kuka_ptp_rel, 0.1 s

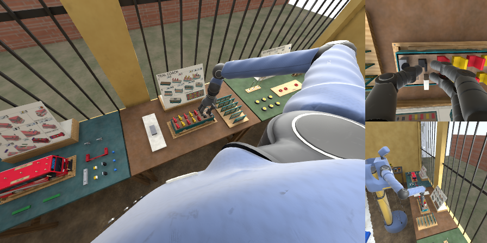R joints 74 73 -100 114 -65 -13 46, 566 -478 137, 2 7 -100, 15 99 7, 15, tips 0 -20 177, 15 18 178, -15 18 178. Torso joints 916. Base. Head -27 57. Camera 118 -43 919, 49 -25 -84, -46 -89 0

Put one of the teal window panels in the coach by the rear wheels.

PTP_REL {A1 1.05, A2 0.21, A3 -0.14, A4 0.45, A5 -0.77, A6 0.48, A7 0.43}
GRIP(15.6)
SET_torso({t1 -1.0})
